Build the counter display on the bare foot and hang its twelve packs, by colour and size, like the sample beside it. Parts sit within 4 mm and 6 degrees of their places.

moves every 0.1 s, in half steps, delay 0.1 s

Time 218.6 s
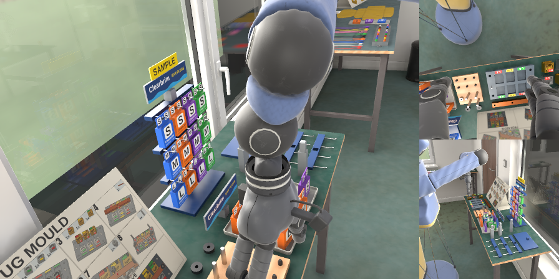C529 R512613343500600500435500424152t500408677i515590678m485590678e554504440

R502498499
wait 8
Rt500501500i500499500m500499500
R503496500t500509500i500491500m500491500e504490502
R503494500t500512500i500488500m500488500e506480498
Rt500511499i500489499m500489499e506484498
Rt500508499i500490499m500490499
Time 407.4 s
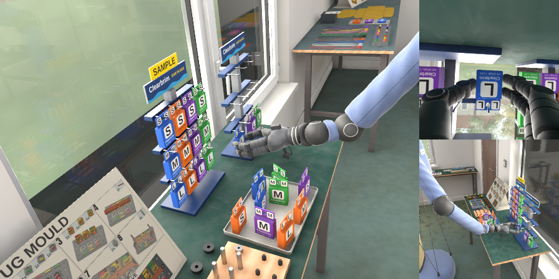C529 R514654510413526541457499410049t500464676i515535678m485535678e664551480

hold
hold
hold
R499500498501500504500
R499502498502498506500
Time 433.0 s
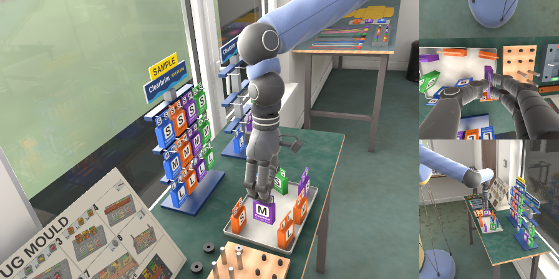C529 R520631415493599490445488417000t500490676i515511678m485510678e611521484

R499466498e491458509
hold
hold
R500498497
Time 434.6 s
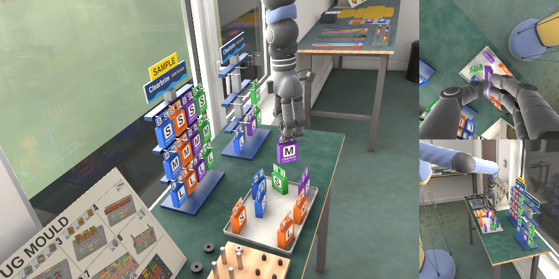C529 R543615453503599489528488405000t500490676i515510678m485510678e635491497

R547548572503444500500
R544558567503446500500
R540564562503446500500
R541570560503446500500e519530499
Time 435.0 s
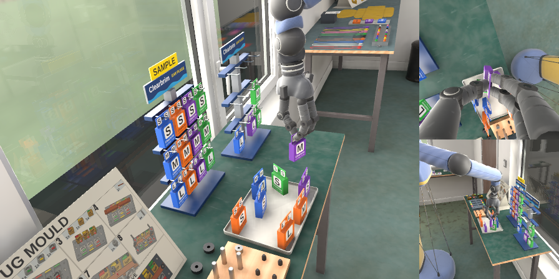C529 R554626470506599491565489425000t500490676i515510678m485510678e642492498

R538568556504448502500
R528566539504464502500
R514558519501480502500
R505544504
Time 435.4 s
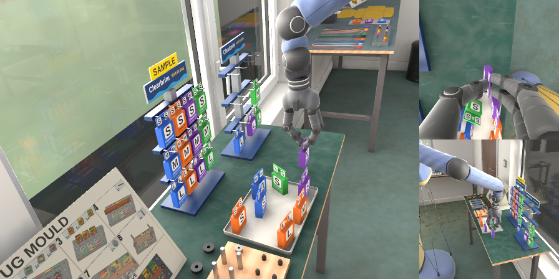C529 R562642482509599494587490452000t500490676i515510678m485510678e644498498

R500528497
hold
R500502497
hold
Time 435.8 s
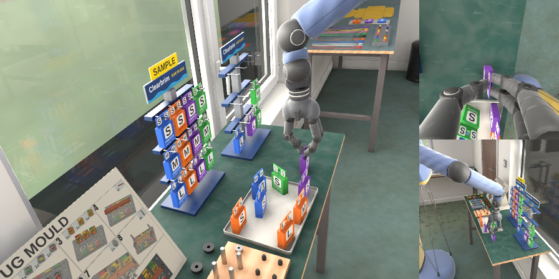C529 R562649483509599494589490455000t500490676i515510678m485510678e643502497

hold
R500498497
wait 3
Rt500505499i500495498
R500498497t500502499i500498499m500498499
Rt500499500i500501500m500501500
Rt500498500i500502500m500502500
Rt500497500i500503500m500503500
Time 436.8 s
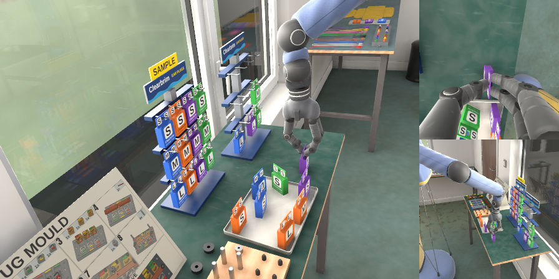C529 R562649483509599495589490455000t500489676i515512678m485511678e643502497

Rt500496500i500504500m500504500
Rt500495500i500504500m500505500
Rt500496500i500503500
Rt500497500
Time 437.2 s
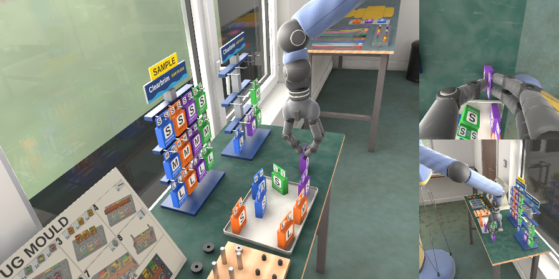C529 R562649483509599495589490455009t500484676i515516678m485516678e643502497

hold
R500494497t500497500i500503500m500502500
R505474496500502503500t500489500i500511500m500510500
R508450494497506507500t500481500i500519500m500518500
R520450490496518518500t500476500i500522500m500522500e579472510
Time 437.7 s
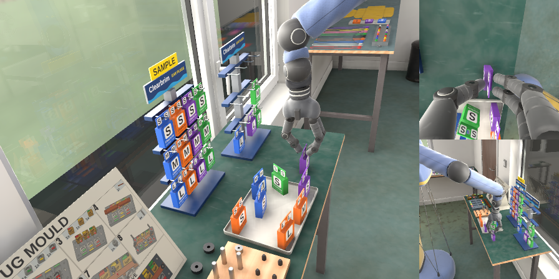C529 R562647483508600494588490454018t500479676i515520678m485520678e645501497

R531466485492528530500t500482500i500519500m500519500e625482506
R537478483490534537500
R540484481489536540500
R538486480490538541500i500502500
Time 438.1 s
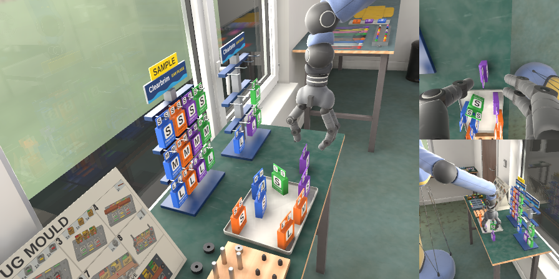C529 R568639480488599490579504439064t500456676i515543678m485542678e670497498

R536494479489538543500
R535502480488540545500
R532516482488542548500
R529526486488542548500
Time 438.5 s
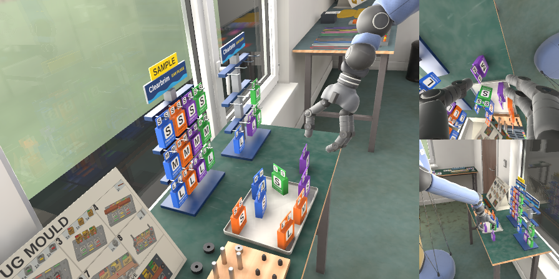C529 R574638476456590491555519419067t500454676i515544678m485544678e701499493

R522532489488538545500
R514534492490538544500e524538482
R506538495492538543500
R502540496492538543500
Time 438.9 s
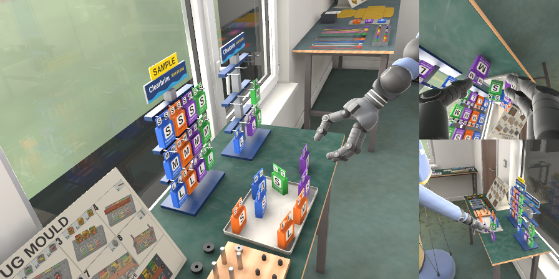C529 R578645475429571501522523405067t500454676i515544678m485544678e714505487

R499544498492538543500
R494544499492540543500
R492544499490542544500
R490546497491542546500
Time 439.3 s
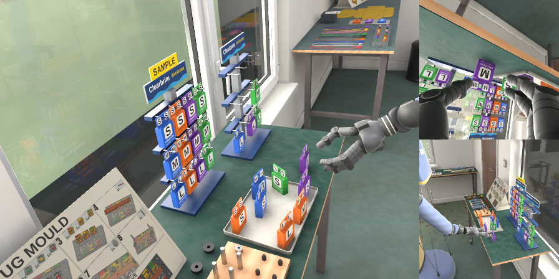C529 R577653476414548519488517402067t500454676i515544678m485544678e709523484

R490542497493540542500e445640451
R492536496493534535500
R495520496496522522500
R499508496
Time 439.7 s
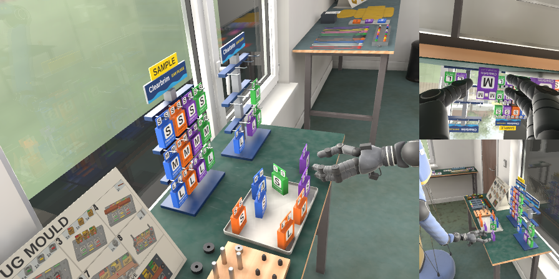C529 R574661477412525540459502409067t500454676i515544678m485544678e699550475

hold
R500498497501502502500
hold
hold
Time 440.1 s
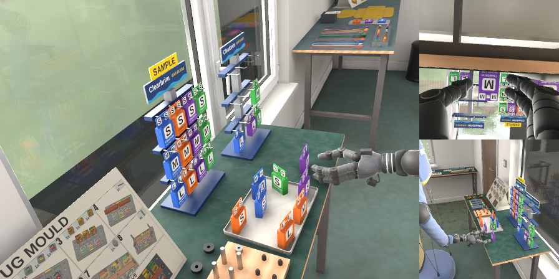C529 R575663476412521544455500411067t500454676i515544678m485544678e697554473

hold
R481496508500498500500
R462496520500496500500
R456496522
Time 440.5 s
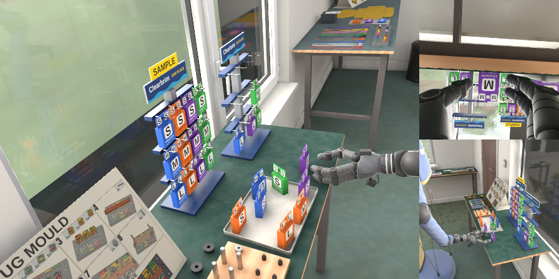C529 R573663477412521543456500410067t500454676i515544678m485544678e697554473

R465498516502498499500
R480496507
Re492496506
hold
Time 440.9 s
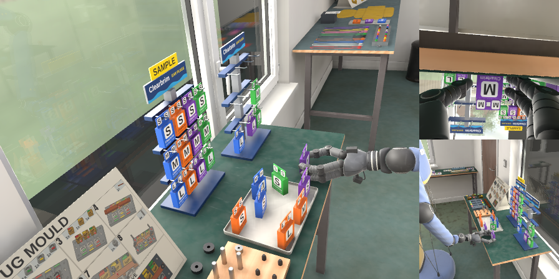C529 R565663481412521542457501410067t500454676i515544678m485544678e693555473

Rt500504500i500496500m500496500
Rt500505500i500495500m500495500
Rt500505500i500495500m500495500
Rt500505500i500495500m500495500
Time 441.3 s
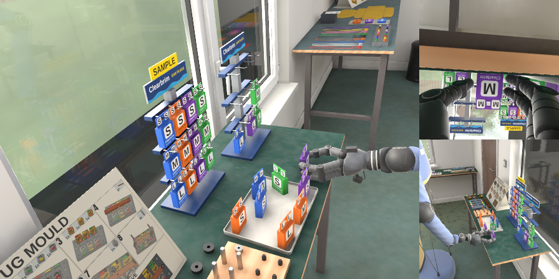C529 R565662481412521542457500410062t500457677i515542678m485542678e693554474

Rt500505500i500495500m500495500
Rt500505500i500495500m500495500
Rt500505500i500495500m500494500
Rt500501500i500499500m500499500
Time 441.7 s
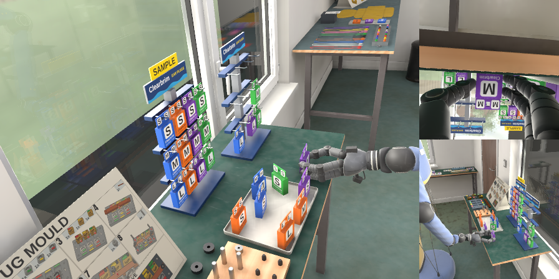C529 R565662481412521542457500410051t500462677i515536678m485536678e692554474

Rt500504499i500497499m500497499
Rt500507498i500495499m500495498
R499494498t500509498i500494499m500494499
R493474510498500497500i500494499m500493499
R486452528495502494500
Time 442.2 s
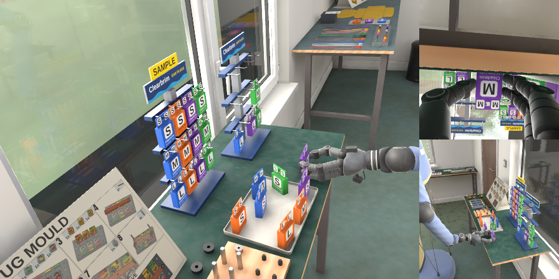C529 R565662481412521542457500410049t500464676i515536678m485535678e693554474

R476442549495504489500
R466442566492504486500i500494499
R463442576491504484500e507422537
R463442576490504483500e505424534
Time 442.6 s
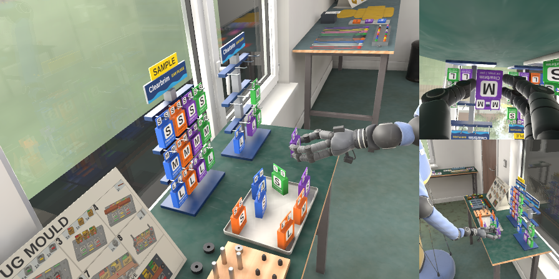C529 R559650494415530544454500411049t500464676i515535678m485535678e696542480

R464442573492506481500e508428529
R464442573492506481500e503436525
R464442573490504483500e498438524
R464442573490504483500
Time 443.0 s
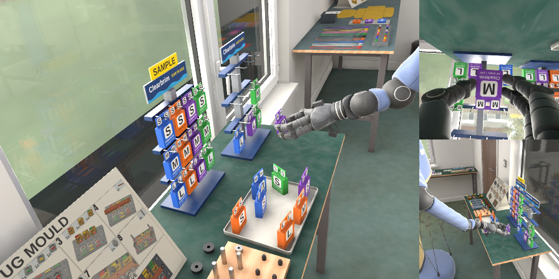C529 R551639511422543545450500413049t500464676i515535678m485535678e696527487

R462442574490506483500
R464444573492506481500
R469452559492504486500
R477462544495504489500
